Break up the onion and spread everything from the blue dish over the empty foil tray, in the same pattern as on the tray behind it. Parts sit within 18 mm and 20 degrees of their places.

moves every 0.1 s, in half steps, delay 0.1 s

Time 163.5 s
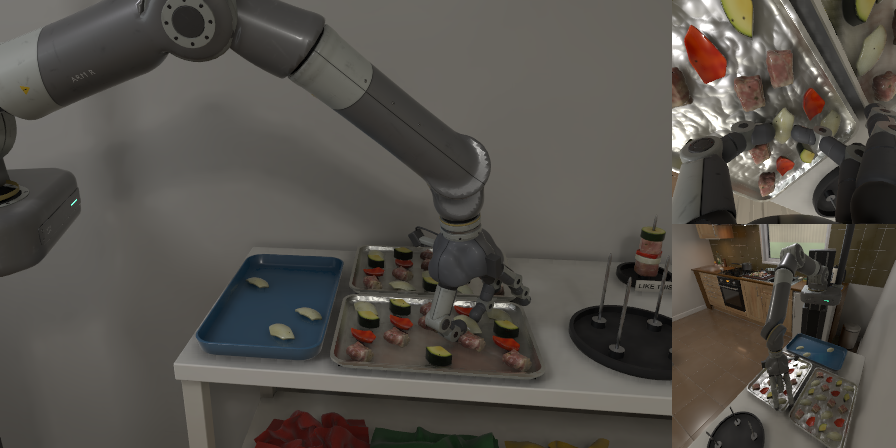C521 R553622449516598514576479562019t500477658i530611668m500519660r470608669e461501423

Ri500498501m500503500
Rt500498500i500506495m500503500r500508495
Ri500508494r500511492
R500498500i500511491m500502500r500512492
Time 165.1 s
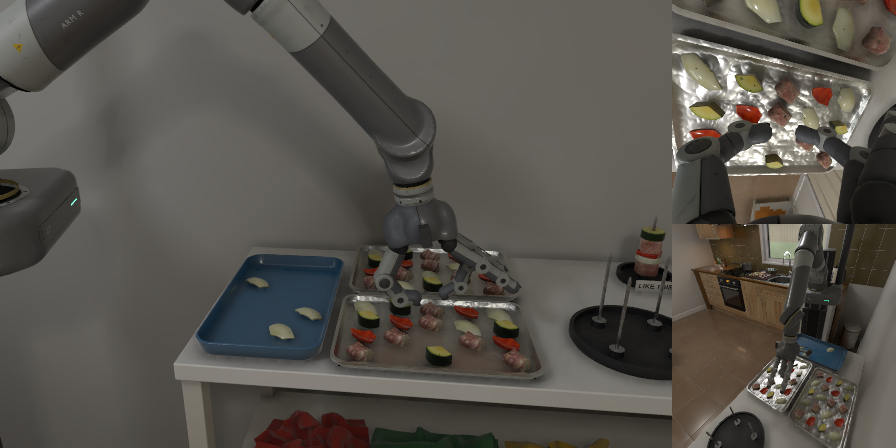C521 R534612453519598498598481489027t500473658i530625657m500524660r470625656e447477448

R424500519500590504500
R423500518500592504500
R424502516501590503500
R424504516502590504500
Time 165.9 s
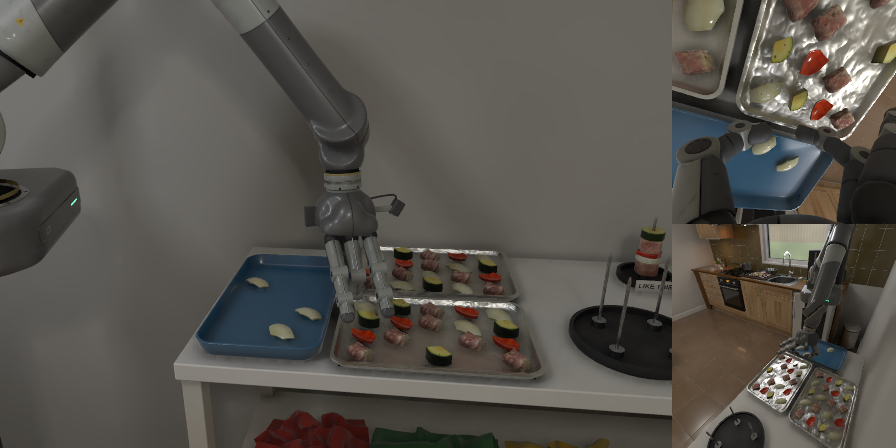C521 R500613460501599486504486401027t500473658i530625657m500524660r470625656e432471475

R435512513502576501500
R457512507502552501500
R478510506502528501500
R493506500
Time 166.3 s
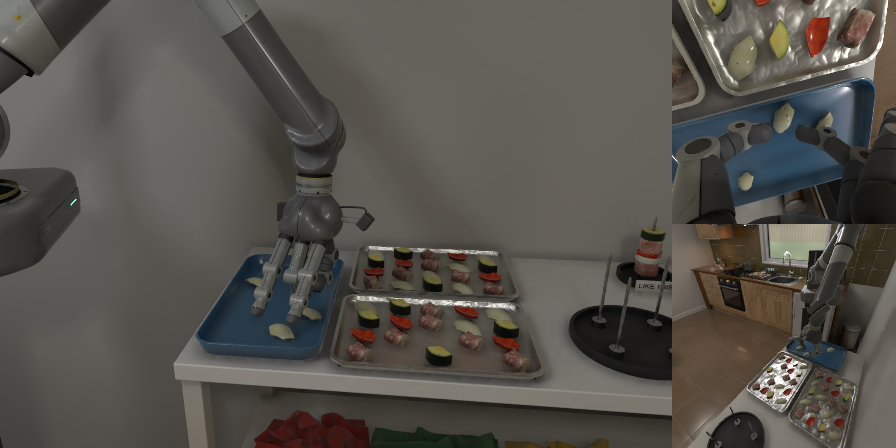C521 R488615463495599489456488411027t500473658i530625657m500524660r470625656e428471480

R498502499499500502500
hold
hold
R498512496497498501500t500497500m500504500
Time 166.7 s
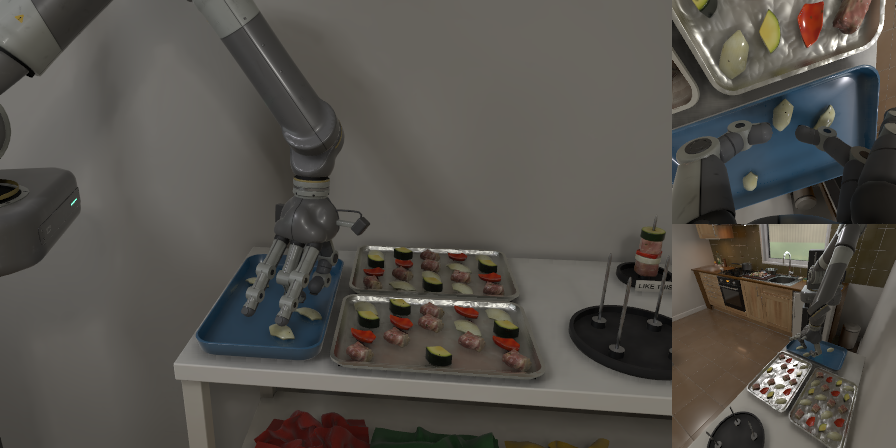C521 R487616463494599489454488412027t500473658i530625657m500524660r470625656e428472480

R495524493496496502500
R498528496m500503500
R499526497
R498520499
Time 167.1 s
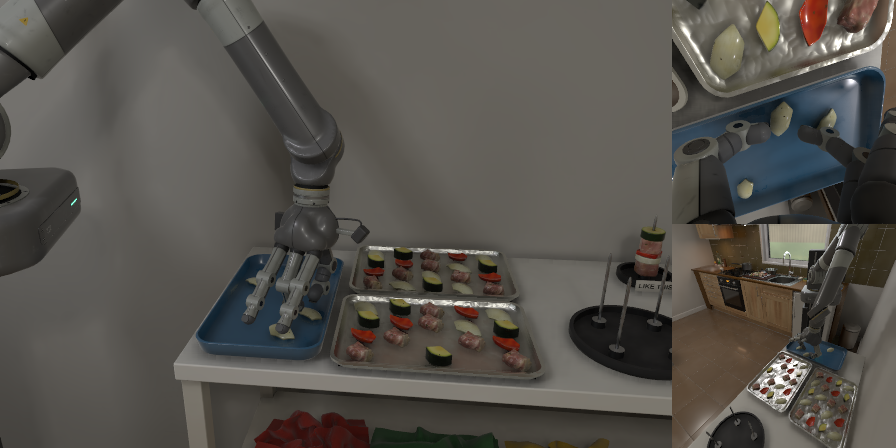C521 R487621462493599487456486411033t500471658i530625657m500528660r470625656e431475482

R500512500
R500506500
R500502500
Rt500499500
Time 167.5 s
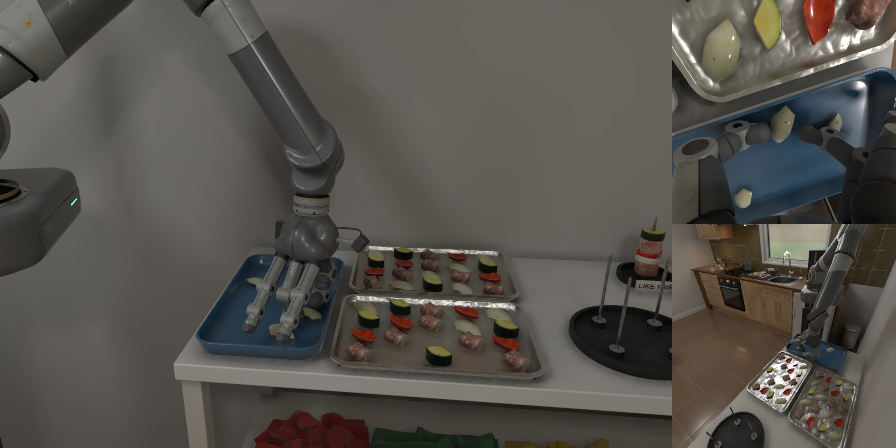C521 R487623462493599487456486411034t500471658i530625657m500528660r470625656e432476482

hold
Rt500505500m500496500
Rm500495500
Rm500495500
Rt500503500m500495500
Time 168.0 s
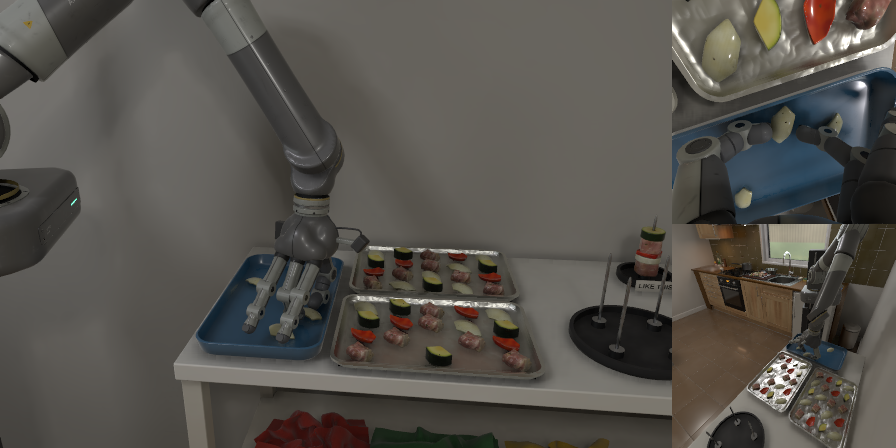C521 R487623462493599487456486411025t500475658i530625657m500523660r470625656e432476482

Rt500502500m500495500
R500500500t500502500m500495500
Rt500503500m500495500
Rt500499500m500499500r500499501
Rt500501499i500497503m500497498r500496504
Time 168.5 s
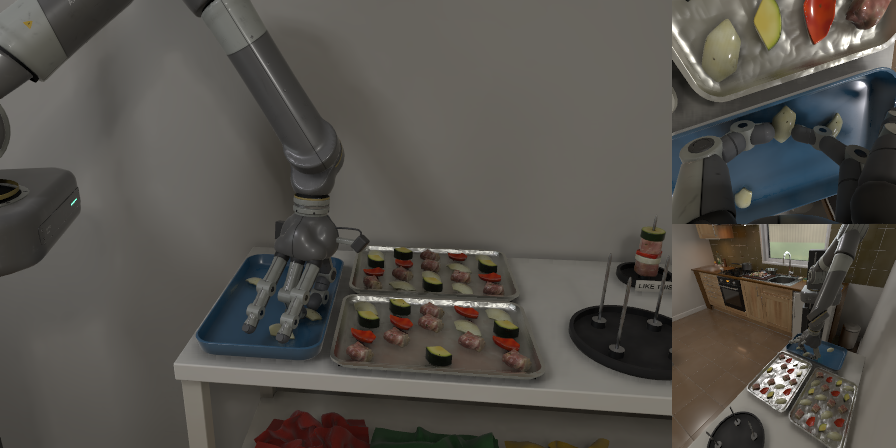C521 R487623462493599487456486411019t500476658i530625657m500519661r470625656e432476482

Ri500494506m500496497r500493506
Rt500503499i500493506m500495498r500493506
Ri500493506m500496499r500493506
Ri500493505r500492506
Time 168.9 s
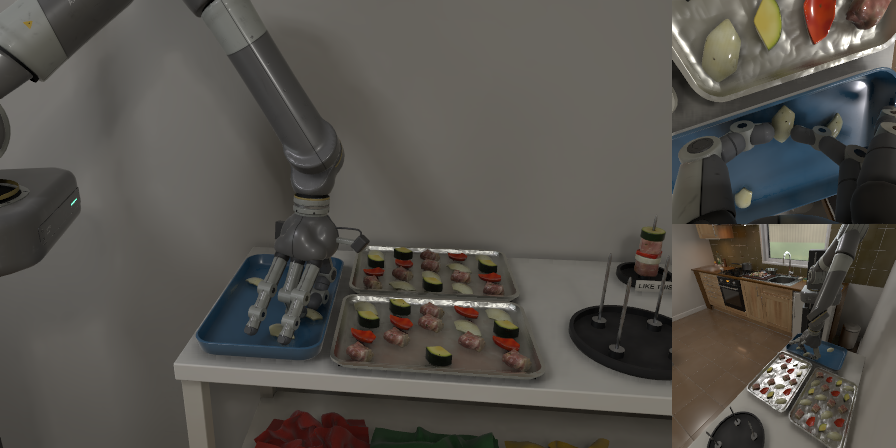C521 R487623462493599487456486411019t500476658i530618663m500518660r470618663e432476482

Rr500494504
Ri500497502r500497502
R500500500i500495503r500497502
R500490500i500494503r500495503
R500478500
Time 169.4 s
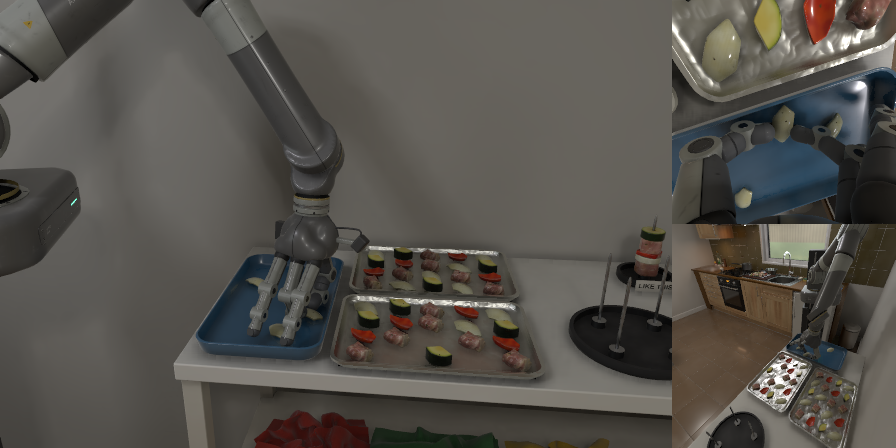C521 R487623462493599487456486411018t500477658i530611668m500518660r470611668e432476482

R500468500t500503498i500496502m500496498
R501462498498498499500r500497501
R510470494497484501500
R522482490499466502500
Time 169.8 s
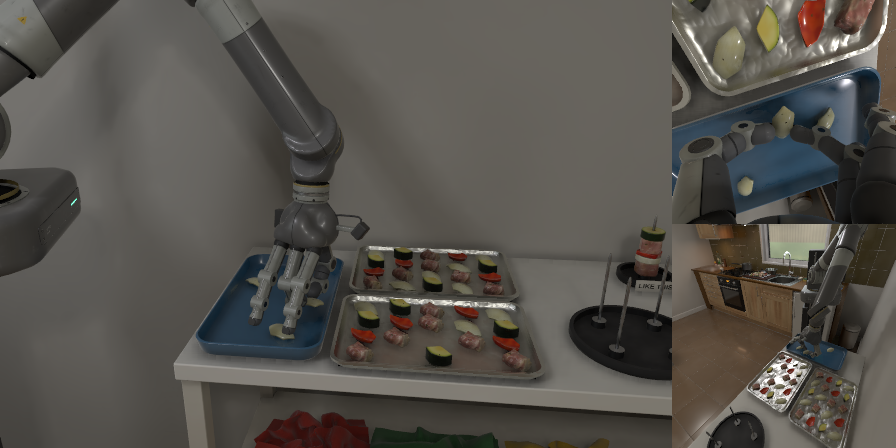C521 R487616461494599487458485411017t500477658i530606670m500517660r470606670e428472481

R541488482500440500500
R553488475500418500500
R559490474500408500500
R562494473500406500500
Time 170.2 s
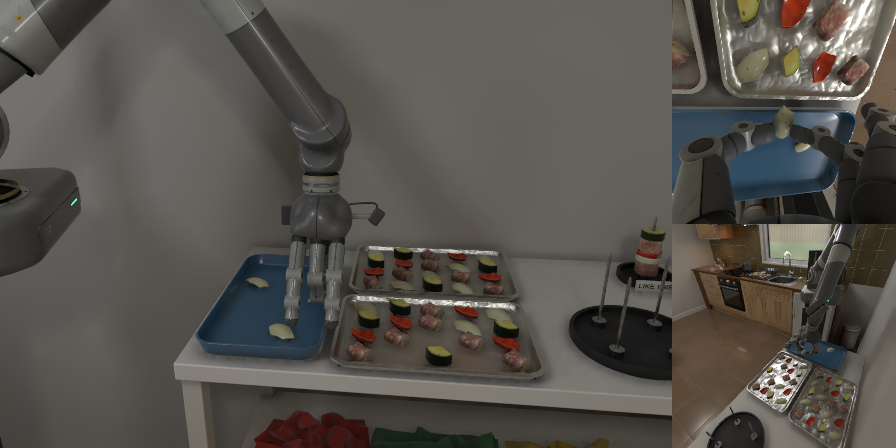C521 R497613457501599485507485401017t500477658i530605670m500517660r470605671e432470473

R562494473498408499500
R560496472499408497500
R559496474501408498500
R557498473500408500500
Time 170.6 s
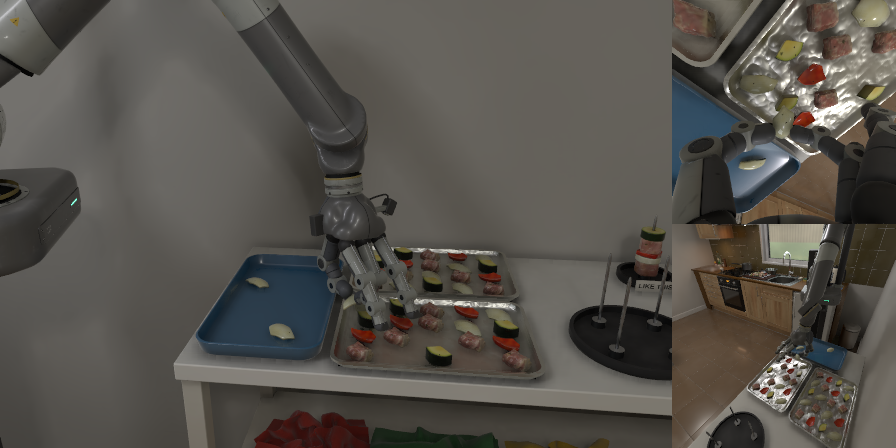C521 R510612451511599489571484431017t500477658i530605670m500517660r470605671e438470458

R560500472501408498500
R559502474501408498500
R557502473501410498500e531524398
R554504474501414498500
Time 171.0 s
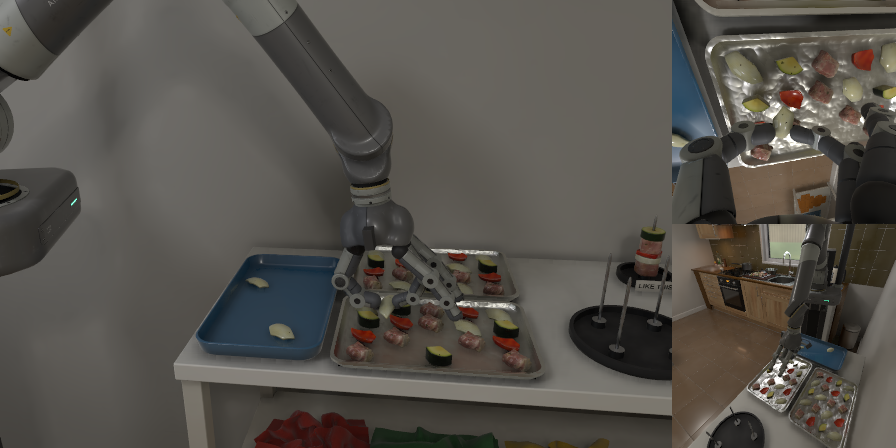C521 R524612446516599498598484494017t500477658i530605670m500517660r470605671e445473438

R552506474503418499500
R550510478503418499500
R544510479501432498500
R531510486501452498500
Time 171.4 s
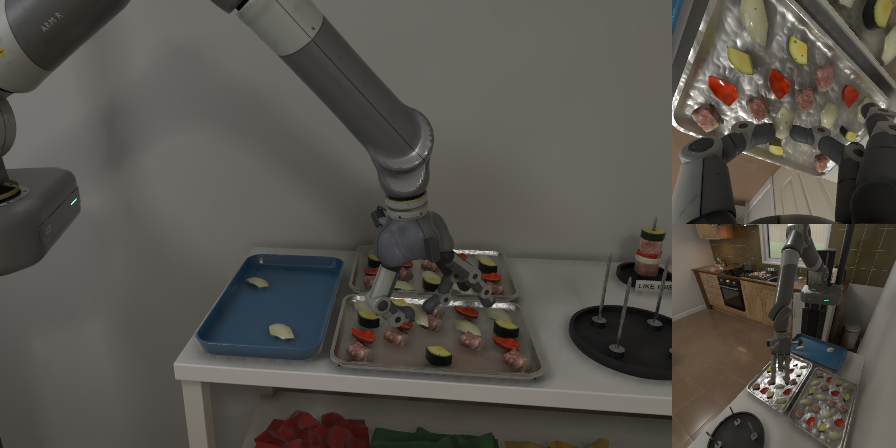C521 R535613440514599509583483553017t500477658i530605670m500517660r470605671e451483421

R517516494501472498500
R505524499
R500528500
R500526500
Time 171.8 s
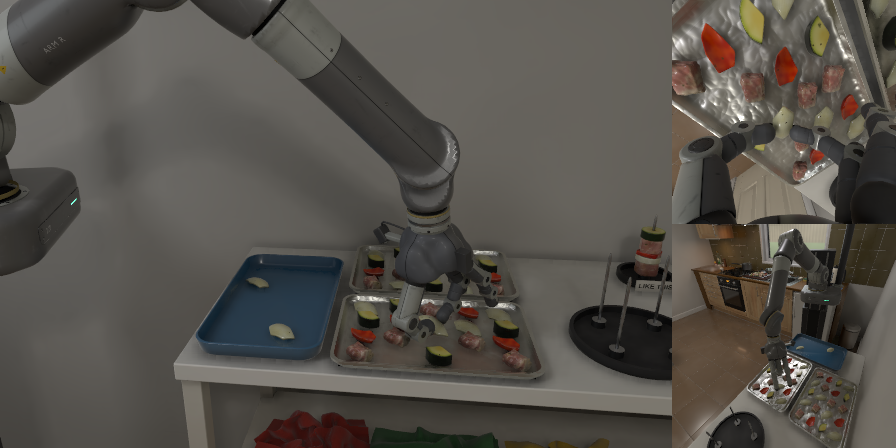C521 R538618439513598512572483567017t500477657i530605670m500517660r470605671e453489418

R500522500
R498516499500500500500
R500508500
R500502500
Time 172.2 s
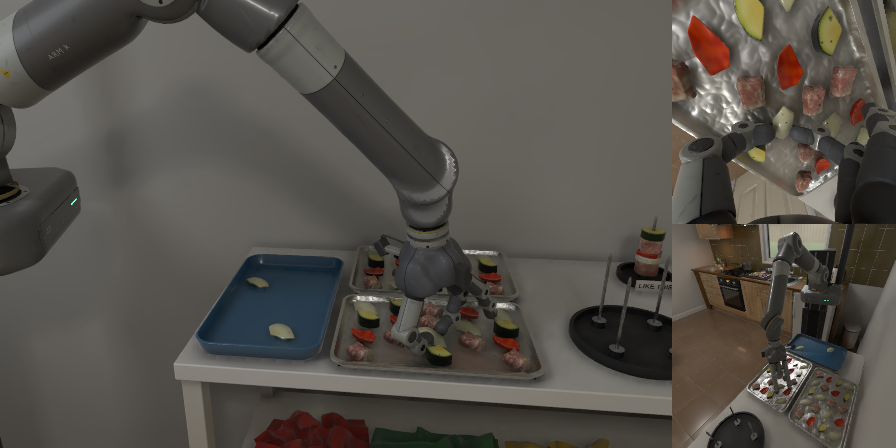C521 R538622439513598512572483567017t500477657i530605670m500517660r470605671e455491417

hold
hold
Rt500501500m500498500
R500498500t500499500m500499500
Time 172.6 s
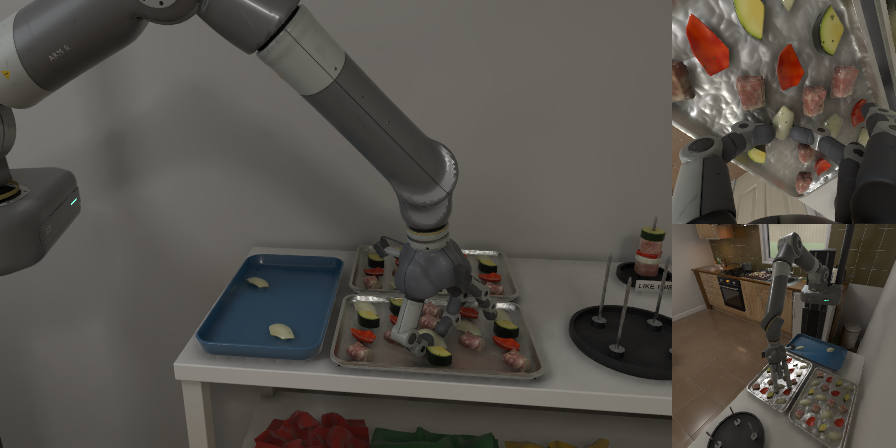C521 R538622439513598512572482567017t500477657i530605670m500517660r470605671e455491418

Rt500498500m500502500
Rt500497500m500503500
Rt500496500m500505500
Rt500498500i500507496m500505500r500507496
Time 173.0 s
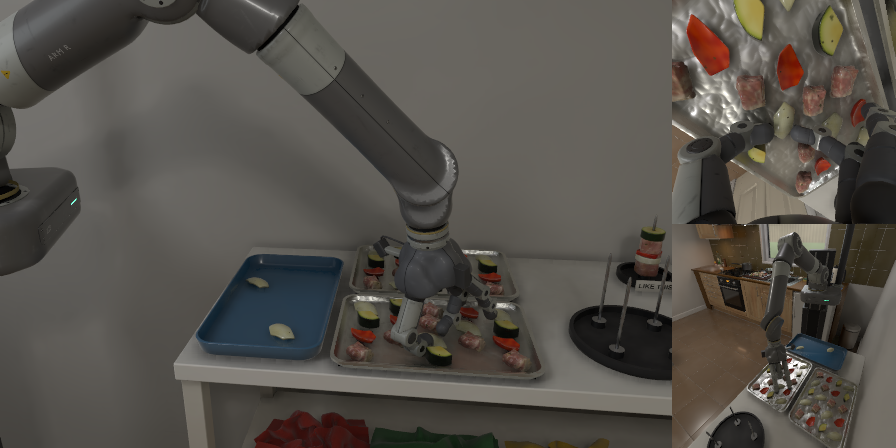C521 R538622439513598512572482567022t500475658i530605670m500520660r470605671e455491418

Ri500512492r500513492
R500498500i500513491r500515490
R500488500i500511492r500511492
R500476500i500508494r500507494
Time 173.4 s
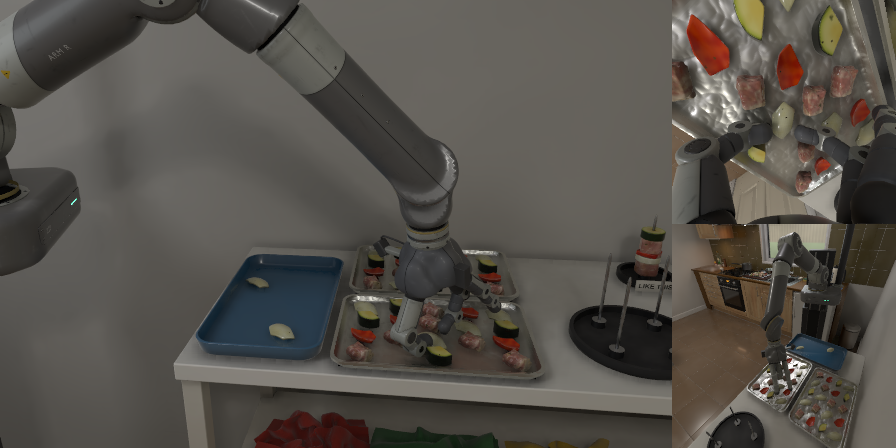C521 R539621439513598512572482567026t500474657i530619662m500523660r470620661e454490418

R498468499i500506496r500505496
R495466501
R480472502
R458480505499498502500
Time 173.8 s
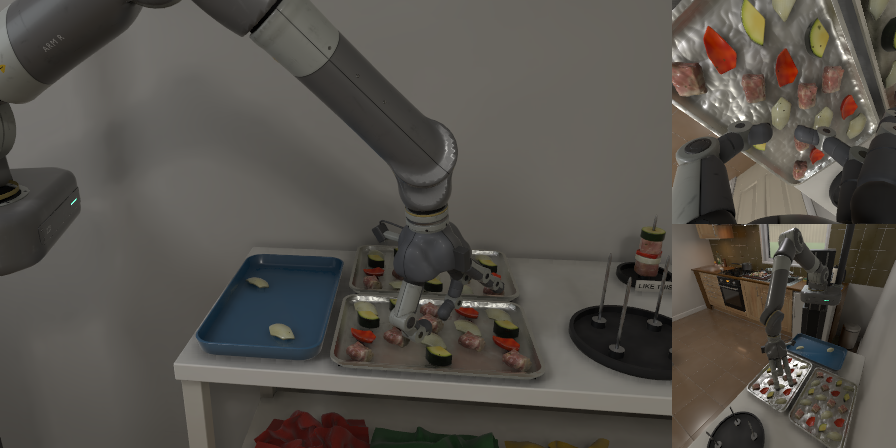C521 R537614439513598512572482567026t500474658i530624658m500523660r470625657e451485418

R425486510499496502500i500501499
R398488513499496502500
R385492515499496502500i500502498
R385496515499496502500
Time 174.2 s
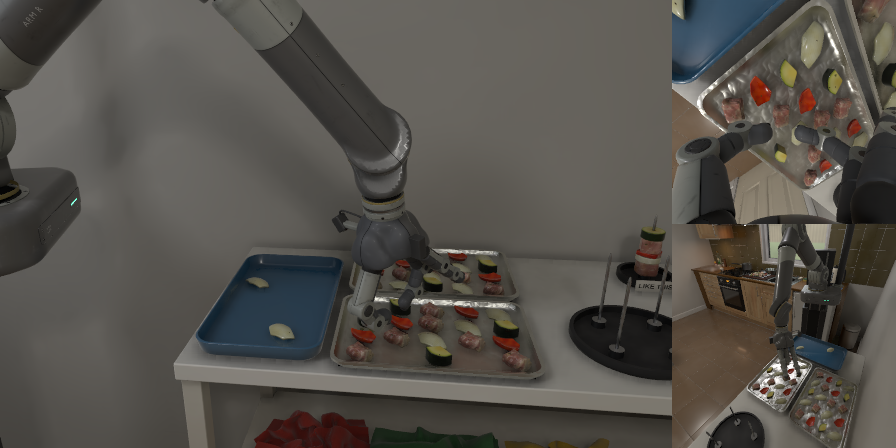C521 R516612442512599511570483569026t500474658i530623659m500523660r470625657e441472418

R386502513501496503500
R386506513500496504500
R385510515498496503500
R392512516499496502500
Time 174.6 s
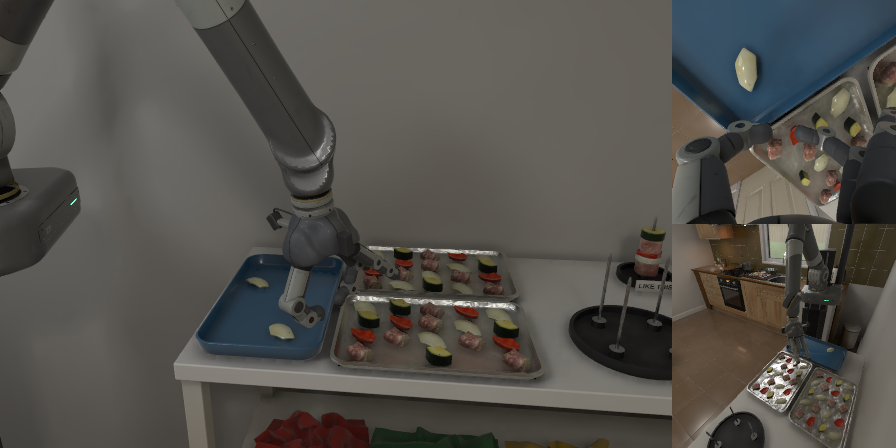C521 R491613445511599511568484571026t500474658i530623659m500523660r470625657e431462421

R420514511499496502500
R451514504
R478510501
hold
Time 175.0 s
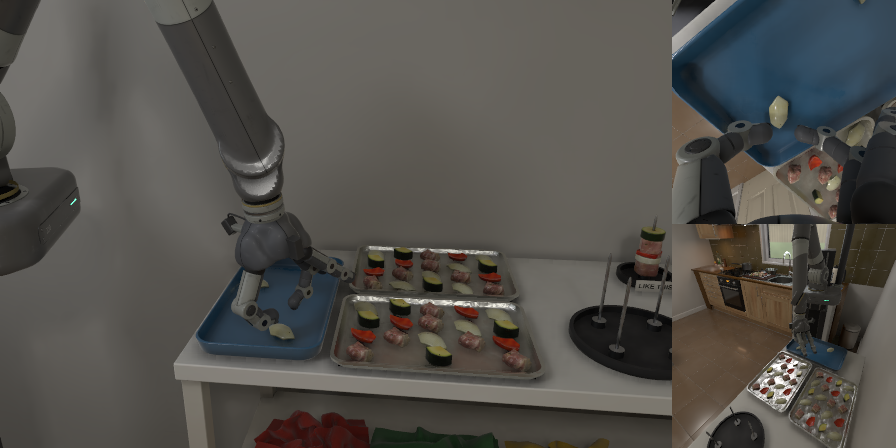C521 R478615447511599511567485573026t500474658i530623659m500523660r470625657e428459423

hold
hold
R502514501t500496500m500504500
R501526503
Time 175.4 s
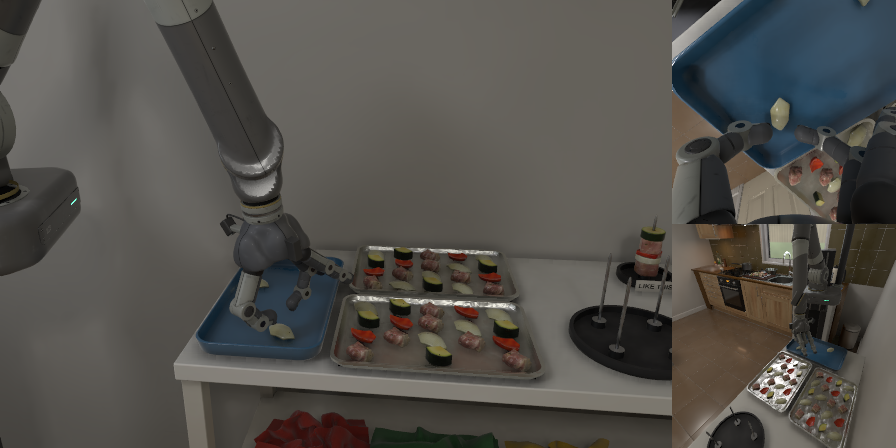C521 R478616447510599511567485573027t500473658i530623659m500524660r470625657e429460423

R500530500m500504500
R500526500
R500518500
R500512500
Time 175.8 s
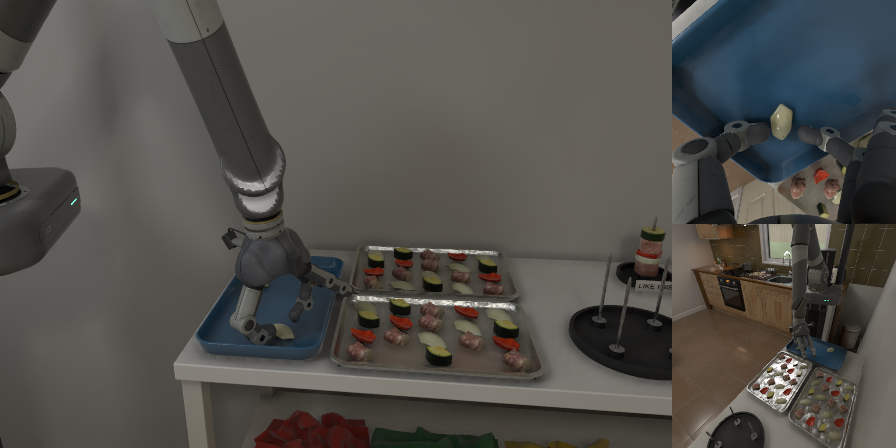C521 R478622447510599511567485573034t500470657i530623659m500528660r470625657e434464424

R500508500
hold
Rt500500501
hold
Rt500506501i500502498m500496500
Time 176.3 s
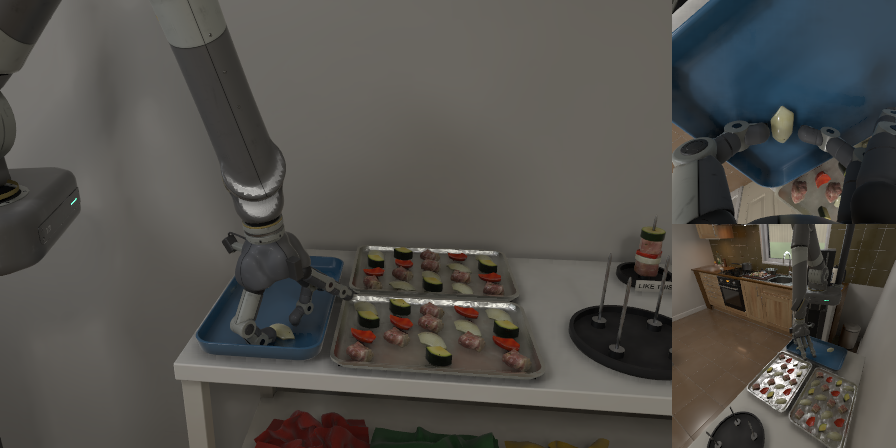C521 R478623447510599511567485573034t500470657i530623659m500528660r470625657e435464425

Rt500505501m500495500
Rm500495500
Rt500503500m500495500
Rm500495500
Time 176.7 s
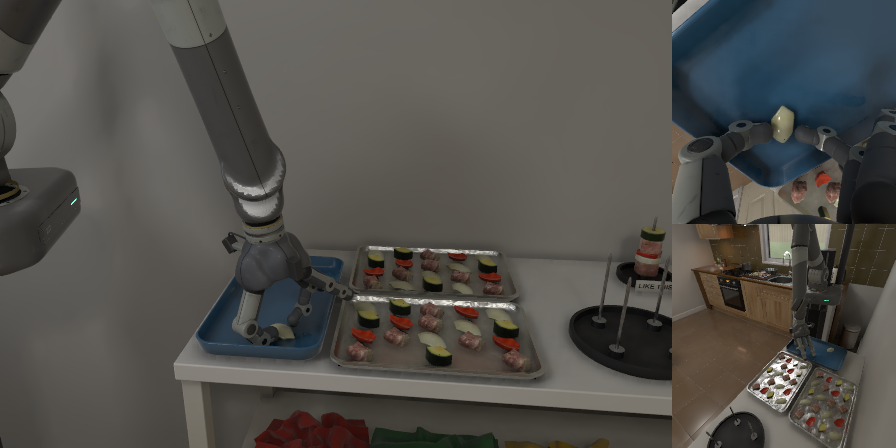C521 R478623447510599511567485573024t500475658i530622660m500522660r470625657e435464425

Rt500502500m500495500
Rt500503500m500495500
Rt500499500m500499500
Rt500501499i500500499m500497498r500498502
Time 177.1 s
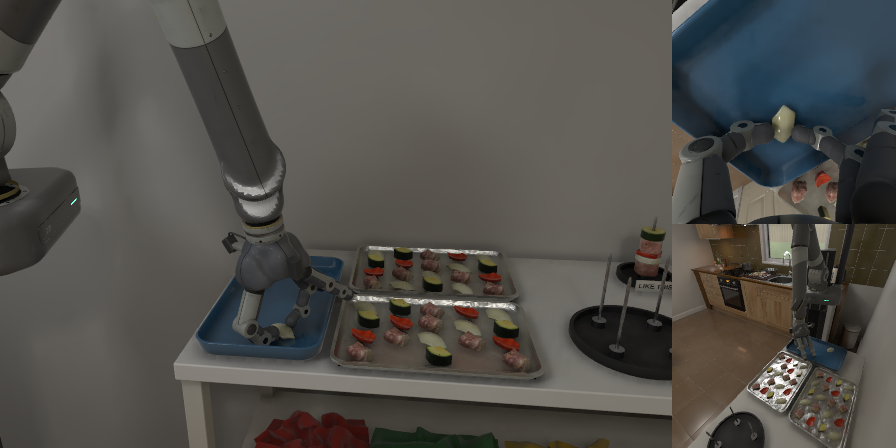C521 R478623447510599511567485573019t500476658i530622660m500519661r470625657e435464425

Ri500497502r500494505
Rt500503499i500496504m500496498r500493506
Ri500497502r500493506
Ri500499501r500493505
